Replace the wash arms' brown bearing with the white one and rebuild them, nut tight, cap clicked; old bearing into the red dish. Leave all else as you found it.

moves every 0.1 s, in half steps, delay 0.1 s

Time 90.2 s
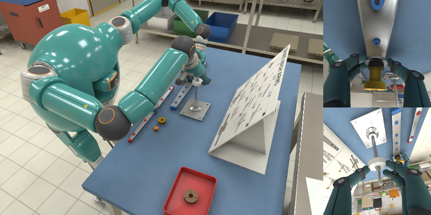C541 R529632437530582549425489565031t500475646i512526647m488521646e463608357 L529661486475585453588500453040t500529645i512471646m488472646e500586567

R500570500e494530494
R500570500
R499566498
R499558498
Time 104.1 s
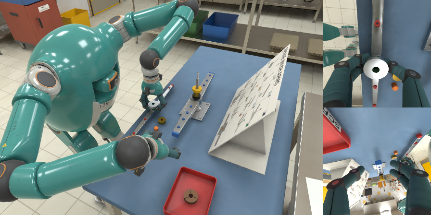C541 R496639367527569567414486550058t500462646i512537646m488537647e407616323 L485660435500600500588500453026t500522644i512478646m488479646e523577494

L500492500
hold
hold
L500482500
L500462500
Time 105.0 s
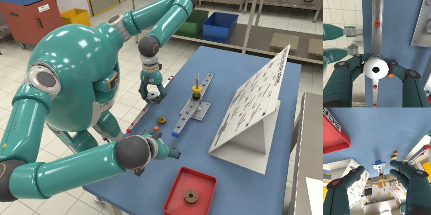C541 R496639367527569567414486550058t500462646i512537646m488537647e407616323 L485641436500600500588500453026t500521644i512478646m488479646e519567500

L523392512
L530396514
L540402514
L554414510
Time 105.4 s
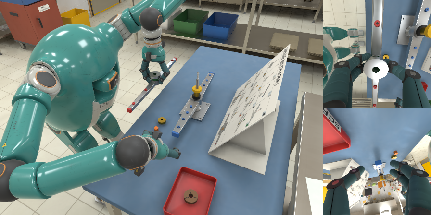C541 R496639367527569567414486550058t500462646i512537646m488537647e407616323 L492618438500600500588500453026t500521644i512478646m488479646e516560508

L571436505
L584460501
L591486496e506510506
L592502492e508514498
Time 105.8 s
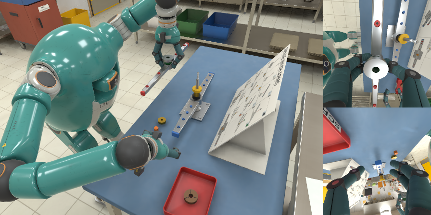C541 R496639367527569567414486550058t500462646i512537646m488537647e407616323 L507609439500600500588500453026t500521644i512478646m488479646e516561512

L589508491e510518493
L584510492e511518488
L567506493
L545504496
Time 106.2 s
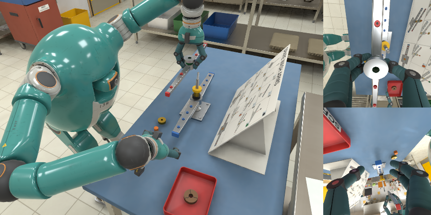C541 R496639367527569567414486550058t500462646i512537646m488537647e407616323 L527611437500600500588500453026t500521644i512478646m488479646e519564510

L520502498
hold
hold
hold
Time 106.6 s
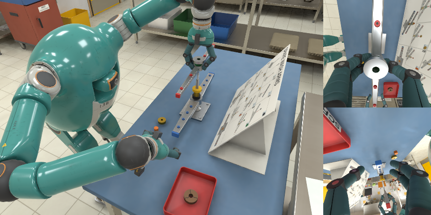C541 R496639367527569567414486550058t500462646i512537646m488537647e407616323 L529612437500600500588500453026t500521644i512478646m488479646e519565509

L502504499
L501510497
L501516497
L501518497
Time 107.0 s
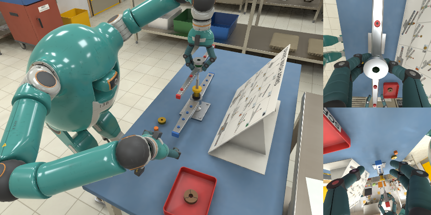C541 R496639367527569567414486550058t500462646i512537646m488537647e407616323 L530614437500600500588500453026t500521644i512478646m488479646e519566509

L502522499
L500526500
L500526500
L500526500
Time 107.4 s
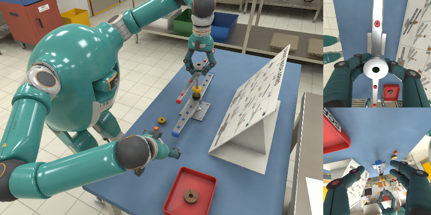C541 R496639367527569567414486550058t500462646i512537646m488537647e407616323 L530619436500600500588500453026t500521644i512478646m488479646e521568509

L500524500
L498520501
L500510500
hold
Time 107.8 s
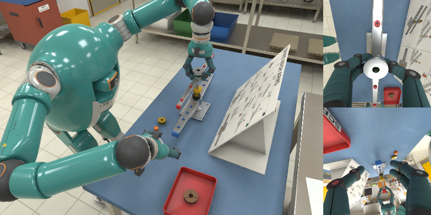C541 R496639367527569567414486550058t500462646i512537646m488537647e407616323 L530624436500600500588500453026t500521644i512478646m488479646e521570510

L500498500
hold
hold
L500506500
L500516500
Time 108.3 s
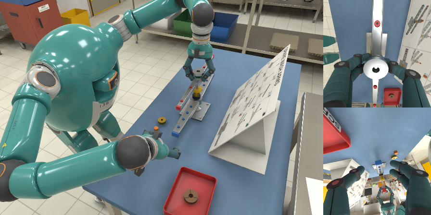C541 R496639367527569567414486550058t500462646i512537646m488537647e407616323 L530625436500600500588500453026t500521644i512478646m488479646e521571510

L500526500
L500530500
L500528500
L500520500
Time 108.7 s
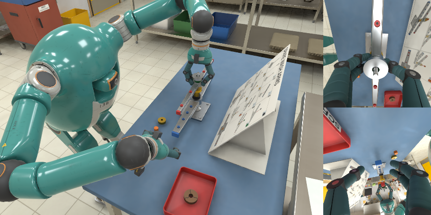C541 R496639367527569567414486550058t500462646i512537646m488537647e407616323 L530632436500600500588500453026t500521644i512478646m488479646e523573510

L500514500
L498510501
L498506501
L500500500
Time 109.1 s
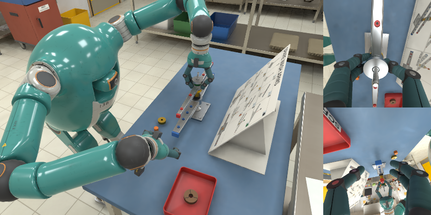C541 R496639367527569567414486550058t500462646i512537646m488537647e407616323 L530634436500600500588500453026t500521644i512478646m488479646e523574510

hold
hold
L500500500t500484494i500513496m500512496
Lt500494498i500505499m500504499
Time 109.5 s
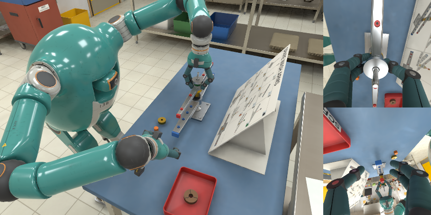C541 R496639367527569567414486550058t500462646i512537646m488537647e407616323 L530634436500600500588500453026t500522644i512478646m488479646e523574510

Lt500501500i500499500m500499500
L500500500500498500500t500502500i500498500m500498500
Lt500503500i500497500m500497500
L500498500t500504500i500496500m500496500
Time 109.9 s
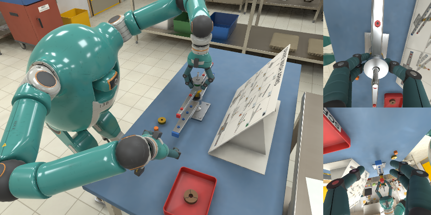C541 R496639367527569567414486550058t500462646i512537646m488537647e407616323 L530634436500600500589500454032t500525645i512475646m488476646e523574510

L500490500t500513500i500488500m500488500
L498476501t500513500i500488500m500487500e494484500
L498460501i500490500e491478499
L500444500e490476495
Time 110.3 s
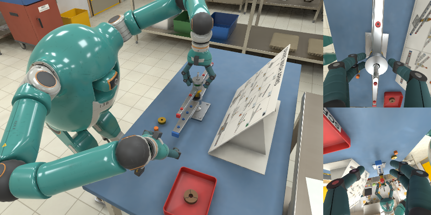C541 R496639367527569567414486550058t500462646i512537646m488537647e407616323 L530629436500600500589500454055t500537645i512464646m488465646e522572510

L500434500e489474497
L497432499
L484438497t500501501
L468452491
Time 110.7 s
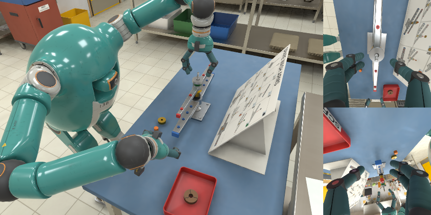C541 R496639367527569567414486550058t500462646i512537646m488537647e407616323 L528613436500600500589500454059t500539645i512462646m488463646e519566509

L445476484
L423500476
L407512473
L405522471
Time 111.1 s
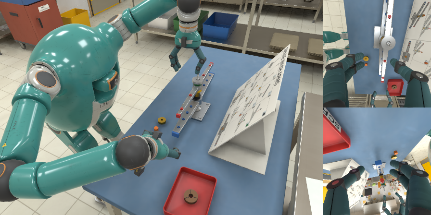C541 R496639367527569567414486550058t500462646i512537646m488537647e407616323 L511613431501600500589499454060t500539646i512462646m488463646e518563505

L413540469e492492461
L424560465
L445578467501502502500
L465592469
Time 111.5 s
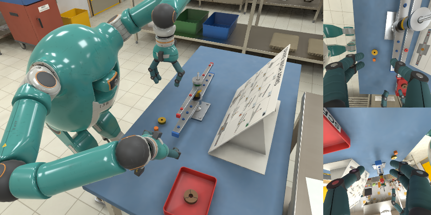C541 R496639367527569567414486550058t500462646i512537646m488537647e407616323 L497625424501600501588500453060t500539646i512462646m488463646e517564495

L479598473
L486598475
L490596482
L494588489e507534475
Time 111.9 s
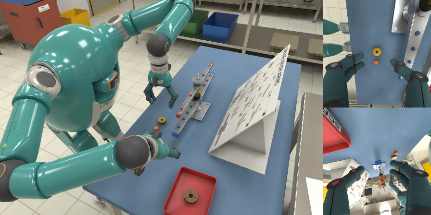C541 R496639367527569567414486550058t500462646i512537646m488537647e407616323 L493648419500600501588501453060t500539646i512462646m488463646e519573487

L499564496e507526487
L500540500e505516494
L500520500e503512497
Le502506499
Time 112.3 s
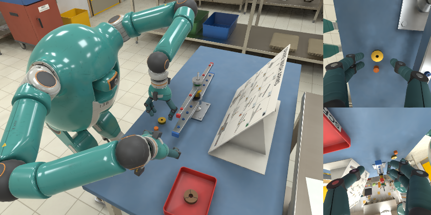C541 R496639367527569567414486550058t500462646i512537646m488537647e407616323 L493656419500600500588500453060t500539646i512462646m488463646e520577484

L500500500
hold
L500502500t500496500i500504501m500504501
L502508499t500495500i500505501m500505501
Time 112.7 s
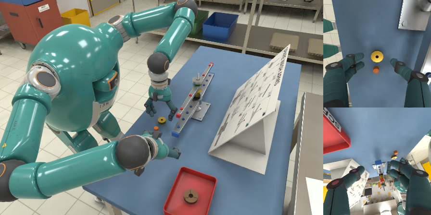C541 R496639367527569567414486550058t500462646i512537646m488537647e407616323 L493656419500600500588500453058t500539646i512463646m488463646e520578484

L502516499t500495500i500505500
L502524499t500495500i500505500m500505500
L502528499t500497499i500503499m500503499
L502526499t500489497i500509498m500509498
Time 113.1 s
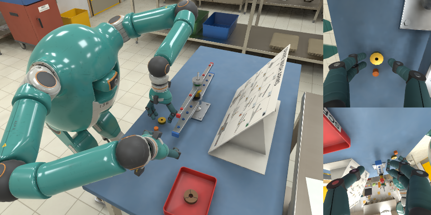C541 R496639367527569567414486550058t500462646i512537646m488537647e407616323 L493661419500600500588500453047t500533646i512469647m488469647e521580484

L502518499t500496499i500503499m500503499
Lt500490498i500507499m500507499
L500502500t500504502i500498501m500497501
Li500497501m500497501
